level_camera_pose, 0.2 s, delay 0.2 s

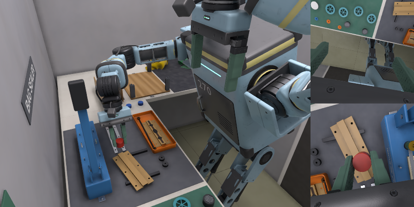R -138 548 625, 13 94 -31, -93 0 -38, 28. L 111 185 416, 0 100 0, -37 0 93, 110. Base. Camera 1529, -1 53 85, 100 1 0
R466637406513594469407500462028 L528546354500600500463500593110 B500500500

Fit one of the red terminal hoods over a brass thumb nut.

R445638398512594469407500462000
